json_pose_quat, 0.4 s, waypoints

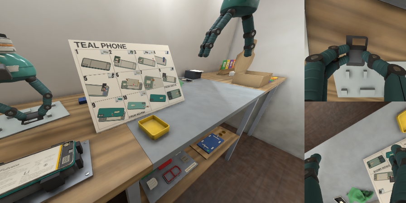R 510 -282 232, 0 0 -100, 0 100 0, 126, tips 0 -75 146, 12 74 147, -12 74 147. L 482 288 81, 1 0 -100, -62 79 0, 22, tips 0 20 145, 12 -19 146, -12 -19 146. Base. Camera 199 -12 226, 90 -12 -43, -13 -99 0
{"right": {"position": [0.510, -0.282, 0.232], "rotation": [0.000, 0.000, 1.000, 0.000], "gripper": 0.126, "thumb": [0.000, -0.075, 0.146], "index": [0.012, 0.074, 0.147], "middle": [-0.012, 0.074, 0.147]}, "left": {"position": [0.482, 0.288, 0.081], "rotation": [0.006, -0.327, 0.945, 0.000], "gripper": 0.022, "thumb": [0.000, 0.020, 0.145], "index": [0.012, -0.019, 0.146], "middle": [-0.012, -0.019, 0.146]}, "base": [0.000, 0.000, 0.000]}

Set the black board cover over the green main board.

{"left": {"position": [0.379, 0.271, 0.081], "rotation": [0.001, -0.264, 0.965, -0.002], "gripper": 0.007, "thumb": [0.000, 0.017, 0.144], "index": [0.012, -0.016, 0.146], "middle": [-0.012, -0.017, 0.146]}, "base": [0.000, 0.001, 0.000]}
